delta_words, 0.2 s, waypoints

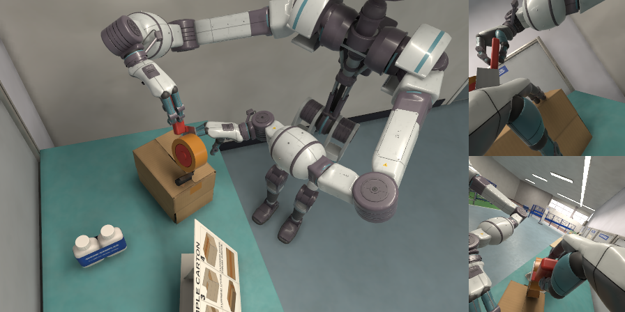R -100 730 693, 28 94 -18, 55 -31 -77, 11, tips 23 42 153, 31 78 155, 6 68 151. L -23 977 781, -58 81 -11, 79 59 16, 119, tips 22 14 152, 30 -131 153, 6 -133 154. Base. Camera 1137, 9 79 61, 99 -11 0

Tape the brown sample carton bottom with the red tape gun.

R left 3 down 2 tipnear 5 cw 1 tipright 4 close 11t502528489i498471488m500500500 L left 1 down 4 tipright 1 close 9t499500500i499504502m500507502 B500500500
